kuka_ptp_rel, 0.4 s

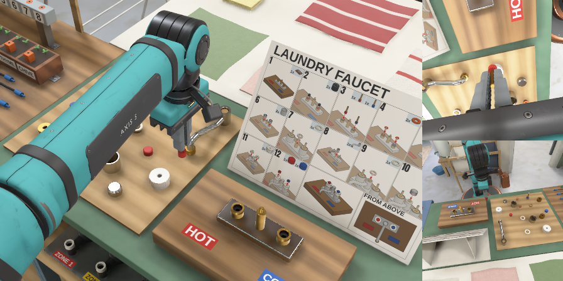R joints -3 -10 103 1 87 -80, 557 26 186, 0 1 -100, -99 13 0, 7. Camera 4 -327 873, 61 32 -72, 47 -88 0

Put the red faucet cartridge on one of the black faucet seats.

PTP_REL {A1 10.08, A2 -0.32, A3 1.21, A4 0.02, A5 -0.90, A6 -10.08}
GRIP(0.0)
